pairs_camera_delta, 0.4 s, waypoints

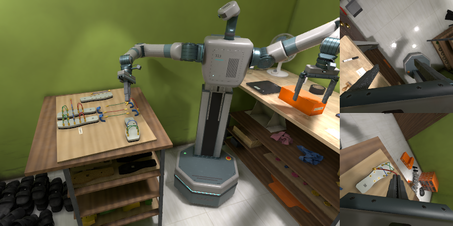R -253 -80 1324, 8 97 -24, -41 -19 -89, 2. L 690 -68 1090, -4 86 51, -99 -10 8, 128. Base. Camera 833, 4 -86 -51

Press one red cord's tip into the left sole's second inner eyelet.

R: position x=+0 y=+0 z=+0 grip=-2 | L: position x=+0 y=+0 z=+0 | base forward=+0 left=+0 turn_left=+0.0
